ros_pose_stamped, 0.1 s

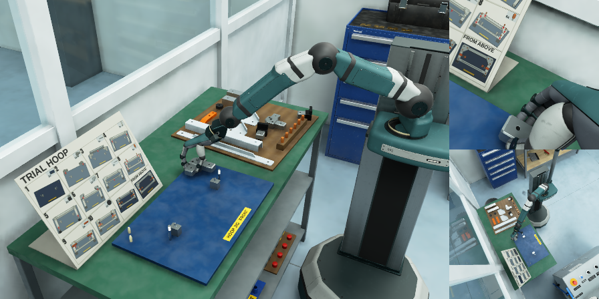R 402 -648 863, 34 2 -94, 1 -100 -2, 27, tips 15 26 124, 21 67 125, 4 68 125. Base. Camera 1432 14 1746, -74 -38 -55, -46 89 1
pose: {position: {x: 0.4017, y: -0.6484, z: 0.8627}, orientation: {x: -0.985, y: -0.002, z: -0.174, w: 0.009}}
gripper: {position: 0.0269}
thumb: {thumb_x: 0.0154, thumb_y: 0.0257, thumb_z: 0.1242}
index: {index_x: 0.0208, index_y: 0.0674, index_z: 0.1250}
middle: {middle_x: 0.0041, middle_y: 0.0678, middle_z: 0.1246}
base: {forward: 0.0000, left: 0.0000, turn_left: 0.000}

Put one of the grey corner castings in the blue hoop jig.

pose: {position: {x: 0.4003, y: -0.6481, z: 0.8625}, orientation: {x: -0.985, y: -0.001, z: -0.173, w: 0.009}}
gripper: {position: 0.0135}
thumb: {thumb_x: 0.0144, thumb_y: 0.0257, thumb_z: 0.1242}
index: {index_x: 0.0208, index_y: 0.0664, index_z: 0.1250}
middle: {middle_x: 0.0041, middle_y: 0.0668, middle_z: 0.1246}
base: {forward: -0.0001, left: 0.0000, turn_left: 0.000}
